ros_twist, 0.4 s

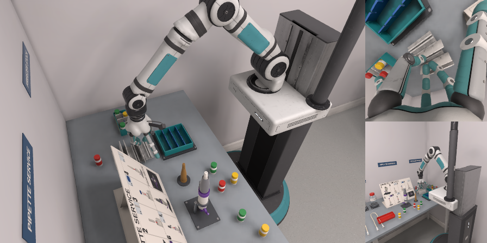R 609 -42 103, 0 -8 -100, 100 0 0, 10, tips 0 -13 147, 110 -35 132, 8 10 147, -8 11 147, -112 -37 130. Base. Camera 729 696 947, -27 -65 -71, -92 39 0

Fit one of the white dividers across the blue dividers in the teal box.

twist: {linear: {x: 0.001, y: -0.002, z: -0.020}, angular: {x: 0.00, y: 0.01, z: 0.00}}
gripper: {position: 0.009}
thumb: {thumb_x: 0.000, thumb_y: 0.000, thumb_z: 0.000}
index: {index_x: 0.000, index_y: 0.000, index_z: 0.000}
middle: {middle_x: 0.000, middle_y: 0.000, middle_z: 0.000}
ring: {ring_x: 0.000, ring_y: 0.000, ring_z: 0.000}
little: {little_x: 0.000, little_y: 0.000, little_z: 0.000}
cmd_vel: {linear: {x: 0.000, y: 0.000}, angular: {z: 0.000}}
